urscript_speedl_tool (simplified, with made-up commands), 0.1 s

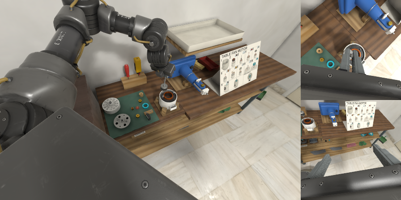R 535 278 56, 4 56 83, 91 -36 20, 110. L 84 451 529, 26 87 42, 85 0 -52, 8. Base. Head 33 52. Camera 718, 0 79 62, 100 0 0

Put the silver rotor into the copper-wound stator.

right: speedl(in_tool([0.000, 0.000, 0.000, 0.00, 0.00, 0.00]), a=5)
right: rq_move(0)
left: speedl(in_tool([-0.033, 0.083, 0.091, -0.09, -0.01, 0.20]), a=5)
left: rq_move(254)
set_base([0.000, 0.000, 0.00])
set_head([0.00, 0.00])
